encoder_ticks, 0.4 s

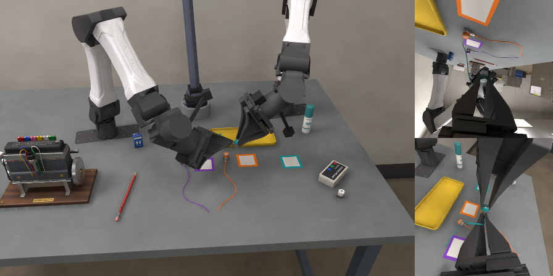R joints 30 9 129 2 44 114, 321 27 108, 3 84 -54, 91 20 36, 5. L joints 24 -2 122 29 40 -50, 323 62 105, -1 -83 -55, 100 0 -2, 14. Camera 1022 -174 656, -79 16 -59, 21 98 -1
2395,2156,3515,2065,2553,3350,5,2325,2024,3435,2376,2505,1481,14

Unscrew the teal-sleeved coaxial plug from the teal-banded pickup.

2392,2180,3429,2124,2555,2885,3,2325,2024,3435,2376,2503,1481,4
